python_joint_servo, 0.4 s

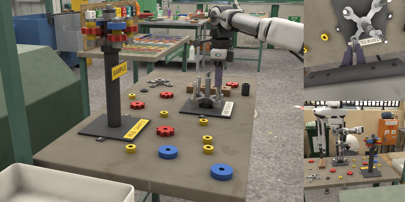R joints -45 98 81 109 80 96 132, 697 -85 964, 0 0 -100, -30 -95 0, 11. Torso joints 613. Base. Camera 903 983 1265, 2 -94 -33, -100 -2 0
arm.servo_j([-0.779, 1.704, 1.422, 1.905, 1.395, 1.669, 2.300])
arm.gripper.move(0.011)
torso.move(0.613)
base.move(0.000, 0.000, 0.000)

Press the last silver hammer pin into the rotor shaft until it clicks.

arm.servo_j([-0.779, 1.689, 1.444, 1.913, 1.415, 1.653, 2.297])
arm.gripper.move(0.000)
